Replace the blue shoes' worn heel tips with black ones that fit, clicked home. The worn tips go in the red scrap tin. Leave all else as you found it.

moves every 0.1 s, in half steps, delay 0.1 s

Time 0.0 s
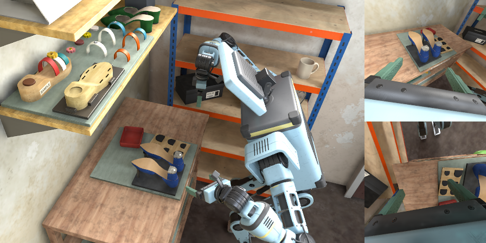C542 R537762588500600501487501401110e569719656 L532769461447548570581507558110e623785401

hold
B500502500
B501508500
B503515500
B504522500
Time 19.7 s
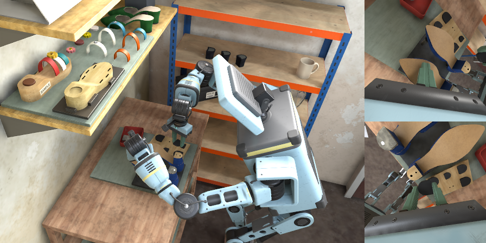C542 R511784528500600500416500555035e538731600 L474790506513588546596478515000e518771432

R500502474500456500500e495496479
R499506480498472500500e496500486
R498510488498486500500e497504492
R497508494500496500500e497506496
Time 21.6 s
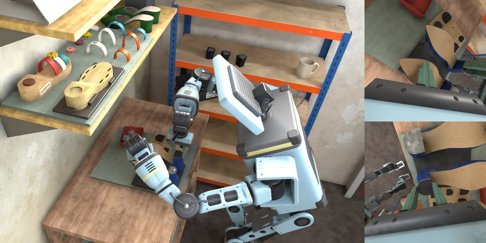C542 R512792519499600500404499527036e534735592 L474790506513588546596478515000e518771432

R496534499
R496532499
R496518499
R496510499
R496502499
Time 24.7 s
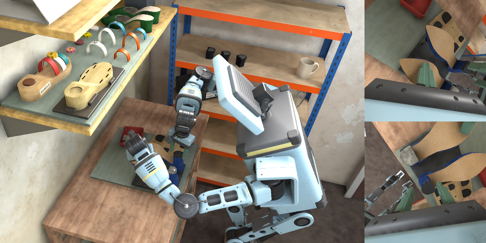C542 R510786514490599503418490557056e534730587 L474790506513588546596478515000e518771432

R485496468493562519500
R487496468491562520500
R487496468491564522500
R487496468489562522500
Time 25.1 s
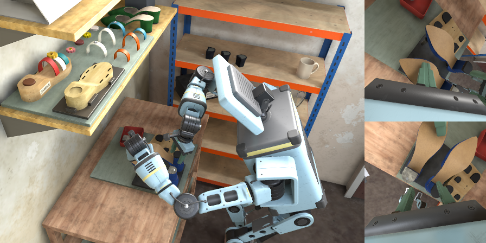C542 R508784507476597506456484588056e535726579 L474790506513588546596478515000e518771432

R487496468485562522500e510474460
R485496468483560523500e510478458
R485498470485554520500
R486504476485546519500
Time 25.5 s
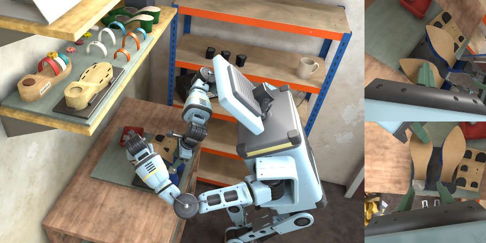C542 R506783499462592510503491600056e537721570 L474790506513588546596478515000e518771432

R487508484488534514500
R488510490491522507500
R491510495
R494510499500502500500
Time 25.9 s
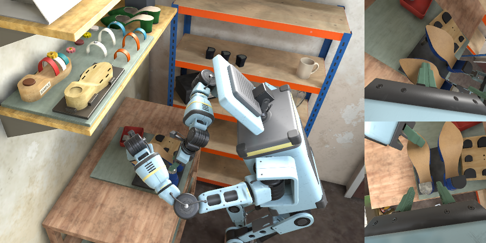C542 R504784496456589512526500597056e537721564 L474790506513588546596478515000e518771432

R494508501
R494504501500500500500
hold
hold
hold
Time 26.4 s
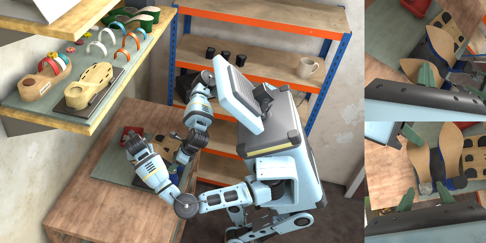C542 R504784496456589512526500596056e537721564 L474790506513588546596478515000e518771432

R494510501
R492518501
R490528500
R488532500
R490526502
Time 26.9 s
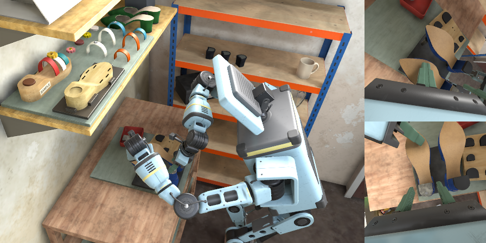C542 R503788496456589512526500596056e536723563 L474790506513588546596478515000e518771432

R494516501500502500500
hold
hold
R494502501500500500469
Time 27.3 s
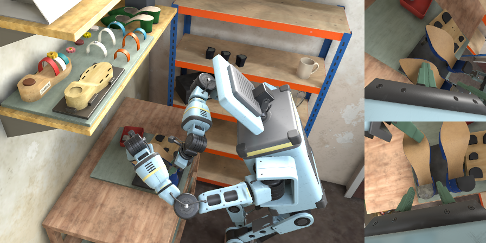C542 R503791496456589513527500596056e536725563 L474790506513588546596478515000e518771432

hold
hold
hold
R496502501500500498500
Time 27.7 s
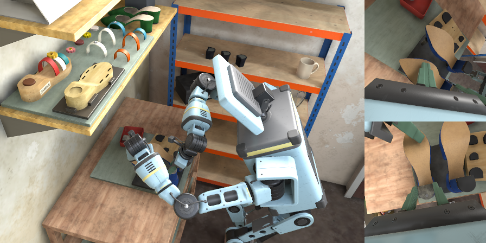C542 R502791496456589512527500596038e536725563 L474790506513588546596478515000e518771432

R496500501
R496494501
R496484501
R496472501
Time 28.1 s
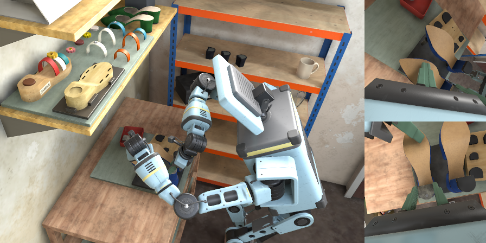C542 R502791496456589512527500596038e536725563 L474790506513588546596478515000e518771432

R496458501
R498462500
R496478501
R494486501
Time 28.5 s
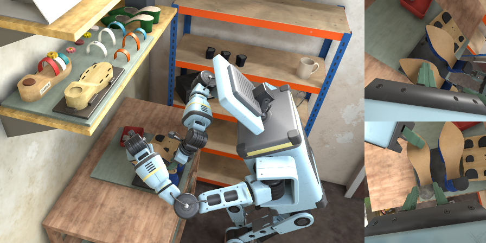C542 R503784496456589512527500596038e537721564 L474790506513588546596478515000e518771432

hold
hold
hold
R495500505 L500536500
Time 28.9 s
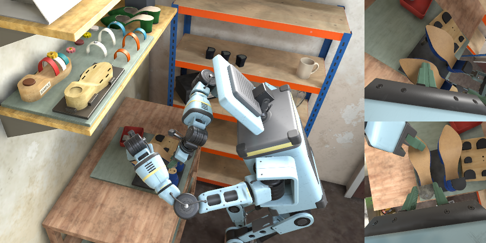C542 R502782496456589512527500596038e537721564 L474790506513588546596478515000e518771432

R492496513 L498526500
R483494535500498500500 L497506496
R474496555 L497482490
R463500576500496500500e501494573 L494458473498498500500
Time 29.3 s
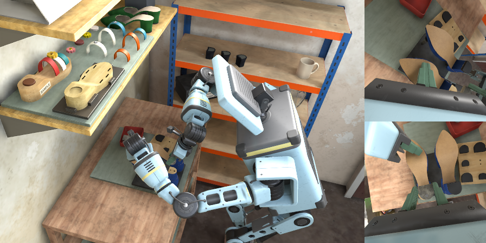C542 R500781502456589512526500596038e537720568 L474789506514588545596477516000e518770433

R457502591500496502500 L497444456498496502540
R452504598500496502500 L505454439495490507540e510472446
R446508597500496500500 L513470423493486509540e521474422
R443508592500494502500 L521486412492482511540
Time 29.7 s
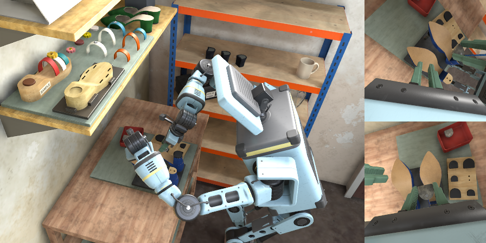C542 R491781522455589510523500597038e538720586 L474779495508590543596481522023e519765426

R440510586 L529496409490478516529
R438518582502496502500 L533498408490476516500
R437524580500494502500 L532498406492476515500
R435536579500494502500 L530498406493476517500
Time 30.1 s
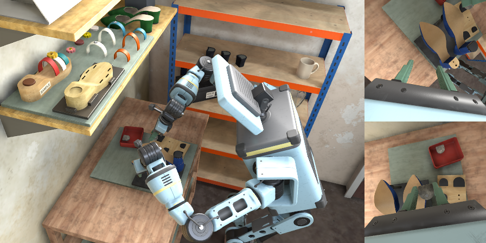C542 R477784541454588509519500598038e540724601 L480777475491592537592494539060e527764406

R434546575500496502500 L531498408493476517500
R434556569500496502500e500540524 L530498417494480515500
R435562566500494502500e496542517 L526498429496482513500
R440564560e496542511 L517498449497488509500
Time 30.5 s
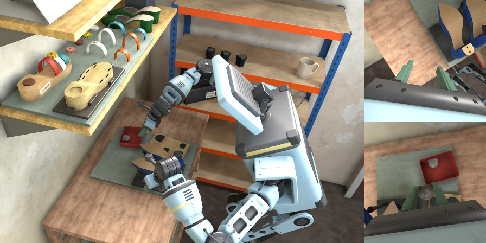C542 R463795558453588507515500599038e541733609 L487777455473592530584507554060e542763388

R449566550500496502500 L510498470499492504500
R463566534 L504500487500496502500
R475564522500498502500 L501502496
R485552508
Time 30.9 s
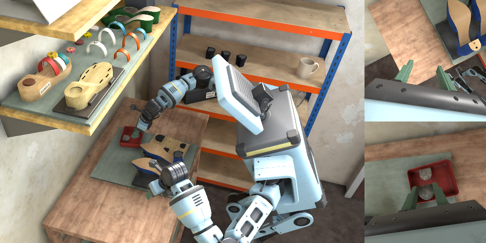C542 R453810568452588506513500599038e539743610 L489776449468591528581511558060e549762381

R494540501
R500526500
R500512500
R500504500
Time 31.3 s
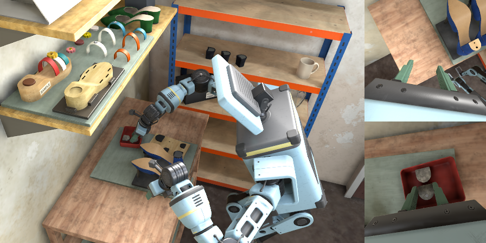C542 R452817569452587506512499599038e538748609 L489777449468591528581511558060e550762381

hold
hold
R500504500500500500513
hold
hold
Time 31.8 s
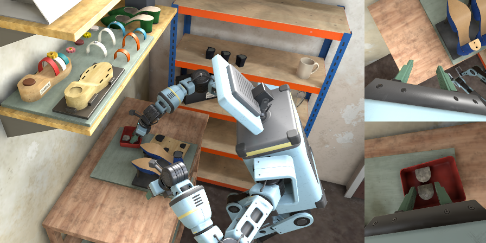C542 R452818569452587506512500599051e538748609 L489777449468591528581511558060e550762381

hold
R502494500
R504486499
R506476499496506499500
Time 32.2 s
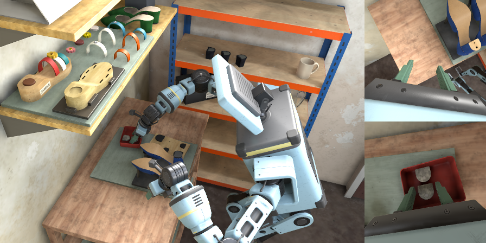C542 R452817569452587506512500599051e538748609 L489777449468591528581511558060e550762381

R514470496491516495500
R521468493485528492500
R527472490478542489500e505480503
R532480487474556486500e499484496
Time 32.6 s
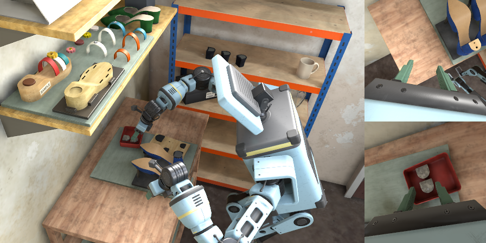C542 R456810567456590506528508596051e539745610 L489777449468591528581511558060e550762381

R536490484471566482500e502492498
R538496484471570482500
R538502486473572482500
R538504484477572481500
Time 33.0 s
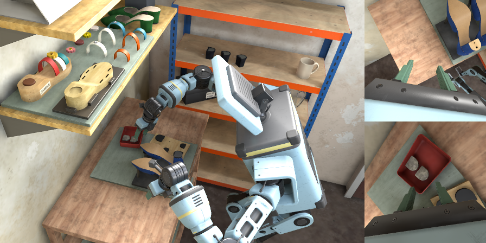C542 R464808564470595504572520566051e539743610 L489777449468591528581511558060e549762381

R538502484481574481500
R538500484483574480500
R538500486485574480500
R536502486487572480500e497498492
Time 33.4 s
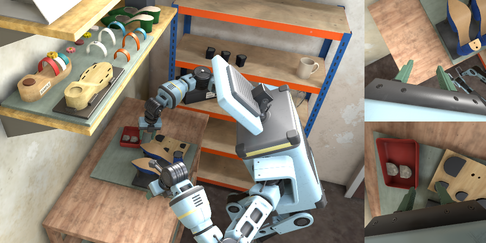C542 R472809561485599503598514514051e538744608 L489777449468591528581511558060e549762381

R534506487491568481500e499496494
R528508488496554484500
R523512490498538490500
R513510494497522494500
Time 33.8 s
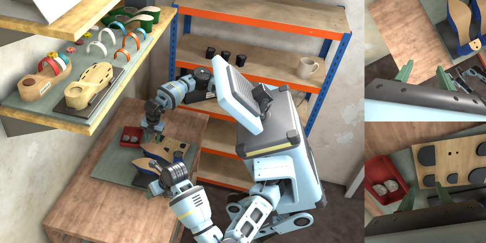C542 R479810558498600501595502468051e538744607 L489777449468591528581511558060e549762381

R508510499
R502506500500502500500
hold
R500502498
